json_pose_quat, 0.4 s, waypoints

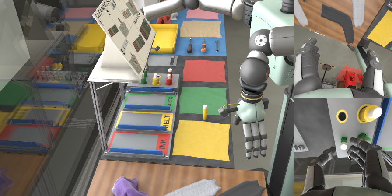R 559 -563 110, 0 0 -100, 32 95 0, 36, tips 0 -28 145, 23 26 147, 0 26 146, -23 26 146. L 380 410 376, 0 0 -100, 0 -100 0, 126, tips 0 76 145, 23 -74 147, 0 -74 147, -23 -74 147. Base. Camera 765 1136 1097, -10 -81 -58, -98 17 -7
{"right": {"position": [0.559, -0.563, 0.110], "rotation": [0.002, -0.164, -0.986, -0.001], "gripper": 0.036, "thumb": [0.000, -0.028, 0.145], "index": [0.023, 0.026, 0.147], "middle": [0.000, 0.026, 0.146], "ring": [-0.023, 0.026, 0.146]}, "left": {"position": [0.380, 0.410, 0.376], "rotation": [0.000, 1.000, 0.000, -0.001], "gripper": 0.126, "thumb": [0.000, 0.076, 0.145], "index": [0.023, -0.074, 0.147], "middle": [0.000, -0.074, 0.147], "ring": [-0.023, -0.074, 0.147]}, "base": [0.000, 0.000, 0.000]}

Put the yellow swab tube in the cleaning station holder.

{"right": {"position": [0.558, -0.563, 0.128], "gripper": 0.037, "index": [0.023, 0.026, 0.146], "middle": [0.000, 0.026, 0.147]}, "left": {"position": [0.380, 0.411, 0.376]}}
